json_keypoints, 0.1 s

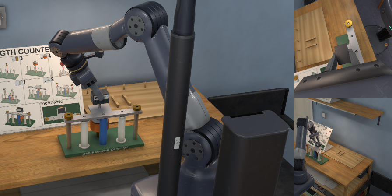R 478 185 1044, -1 -54 -84, -100 0 0, 37. Base. Camera -951 588 1805, 82 -33 -46, -35 -94 6
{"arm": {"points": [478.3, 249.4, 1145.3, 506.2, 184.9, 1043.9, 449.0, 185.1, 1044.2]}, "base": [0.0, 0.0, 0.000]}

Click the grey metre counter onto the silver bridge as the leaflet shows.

{"arm": {"points": [477.5, 250.3, 1140.5, 487.1, 184.9, 1039.8, 466.2, 185.0, 1039.9]}, "base": [0.0, 0.1, 0.000]}
